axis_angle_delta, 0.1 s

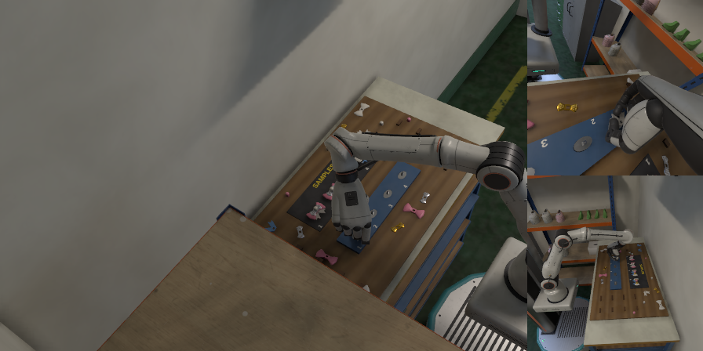R 525 225 876, -6 -7 -100, -64 77 -1, 0, tips 25 52 155, 26 81 157, 9 64 89, -15 61 79, -31 60 72. Base. Camera 72 996 2332, 45 -42 -79, -78 -62 -12

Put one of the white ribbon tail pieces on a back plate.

position: 0.0 0.0 -0.4; rotation: -0.05 0.30 -0.95 0.1; thumb: 0.0 0.6 -0.3; index: 0.1 -0.6 -0.3; middle: 0.0 0.0 0.0; ring: 0.0 0.0 0.0; little: 0.1 0.0 0.0
base: 0.0 0.0 0.0
